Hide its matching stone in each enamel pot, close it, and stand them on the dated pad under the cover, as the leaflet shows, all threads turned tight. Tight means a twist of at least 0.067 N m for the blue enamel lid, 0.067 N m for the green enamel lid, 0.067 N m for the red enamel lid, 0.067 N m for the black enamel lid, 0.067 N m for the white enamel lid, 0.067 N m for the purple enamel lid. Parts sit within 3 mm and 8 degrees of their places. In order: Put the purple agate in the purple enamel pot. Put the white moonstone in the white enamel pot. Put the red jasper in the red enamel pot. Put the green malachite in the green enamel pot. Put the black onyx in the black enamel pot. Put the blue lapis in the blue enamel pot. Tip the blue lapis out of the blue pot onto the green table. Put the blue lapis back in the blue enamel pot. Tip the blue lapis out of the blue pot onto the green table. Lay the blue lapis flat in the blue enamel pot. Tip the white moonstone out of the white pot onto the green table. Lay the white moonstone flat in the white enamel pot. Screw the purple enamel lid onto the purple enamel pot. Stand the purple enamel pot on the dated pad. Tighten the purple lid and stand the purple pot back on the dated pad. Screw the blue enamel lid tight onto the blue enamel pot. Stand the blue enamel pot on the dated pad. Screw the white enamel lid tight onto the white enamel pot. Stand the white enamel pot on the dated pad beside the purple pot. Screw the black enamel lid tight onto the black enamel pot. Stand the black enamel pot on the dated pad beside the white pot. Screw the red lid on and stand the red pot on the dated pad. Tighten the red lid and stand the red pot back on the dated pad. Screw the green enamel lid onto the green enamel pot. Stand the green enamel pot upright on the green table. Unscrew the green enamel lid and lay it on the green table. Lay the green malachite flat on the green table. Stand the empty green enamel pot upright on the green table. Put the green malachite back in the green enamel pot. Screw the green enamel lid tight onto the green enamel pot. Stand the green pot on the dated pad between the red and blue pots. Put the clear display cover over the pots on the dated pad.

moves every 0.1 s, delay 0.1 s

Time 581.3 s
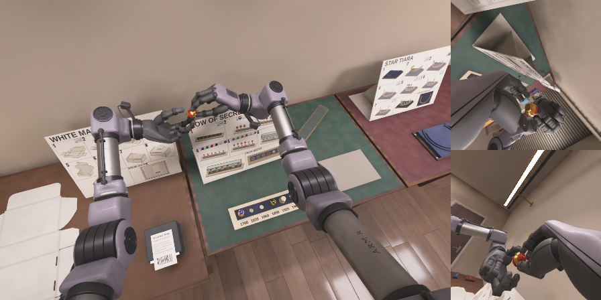C560 R475623359409536479461408511013t515531625i522561626m505557625r488542561l473539555e549617294 L465627356589461525463408488048t515485624i523422625m505422625r489460566l473462559e437614261 E483560

R510508498500500497500 L481516493503497502500
R509522494500501493500 L480523492505495505500
R510533488500501490500 L479530487507493507500
R510537486500501489500 L478531485508492508500
R512540485501501488500 L475535481510492510500
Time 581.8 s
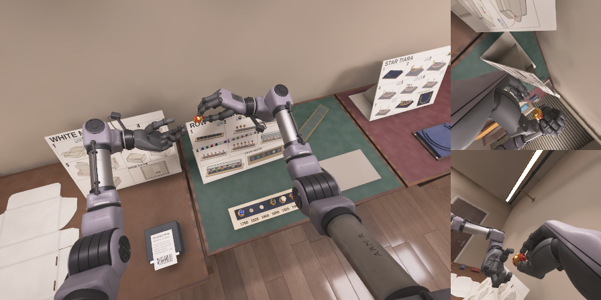C560 R480630358412544480454412511013t515531625i522561626m505557625r489541561l473538556e552622291 L455636352590465528470407481048t515485624i523422625m505422625r489460566l473462559e433620256 E483560

R514542483501501487500 L475535478510492511500
R517544482501501485500 L473536473511492513500
R519545480500501484500 L474535468511493515500
R522545477500501484500 L475534462512493517500
R523544476501502484500 L477530459512494518500
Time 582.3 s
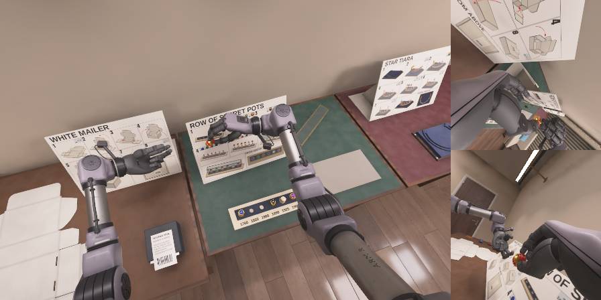C560 R488653349425564482434426511013t515531625i522561626m505557625r489541561l473538556e557633280 L442655340591480535494408461048t515485624i523422625m505422625r489460566l473462559e431637237 E483560

R526544474501502483500 L480527453513496520500
R527542473501502483500 L482522450513497521500
R530539471502503482500 L486517446514498522500
R531536470502503482500 L492511444514500522500
R533533469502503482500 L498503443514503522500
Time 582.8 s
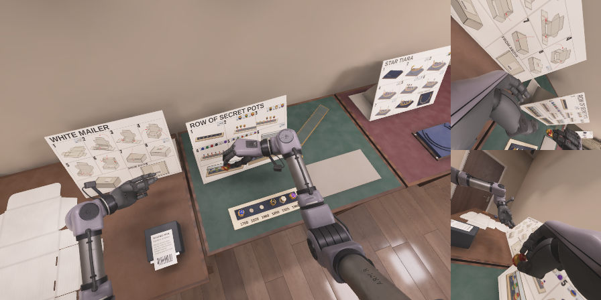C560 R502676336447584486415448513013t515531625i522561626m505557625r489541561l473538556e565644263 L432669316592505540529424442048t515485624i523422625m505422625r489460566l473462559e430649206 E483560

R533529469503503483500 L503497445513504521500
R533524469503503483500 L507491449513505520500
R533520469503503483500 L511487452512506519500
R532515470503504484500 L514483457512507517500
R531512472503504485500 L515482462511507514500
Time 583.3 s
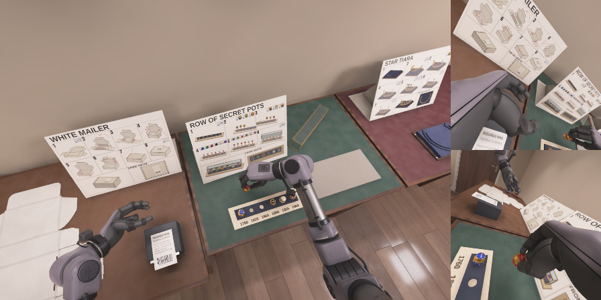C560 R521690320474596493404476516013t515531625i522561626m505557625r489541561l473538556e574650244 L434667288587531538549455425048t515485624i523422625m505422625r489460566l473462559e430649173 E483560

R528513474503503487500 L515482467510507511500
R525515477503503488500 L514482472508506509500
R515516485502502492500 L509488484505504505500
R506516494 L504496494
R500513501
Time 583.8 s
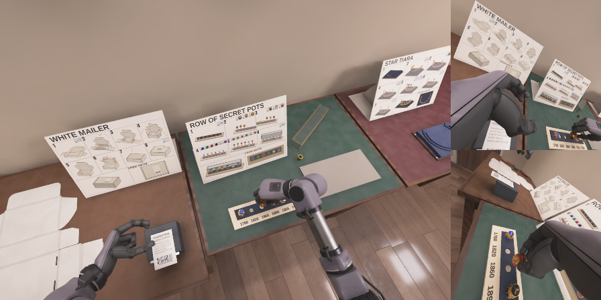C560 R535698308495600500402495522013t515531625i522561626m505557625r489541561l473538556e579651228 L441659272583543535547477415048t515485624i523422625m505422625r489460566l473462559e429642154 E483560

R500509501 L500500501500500500500
hold
hold
hold
hold
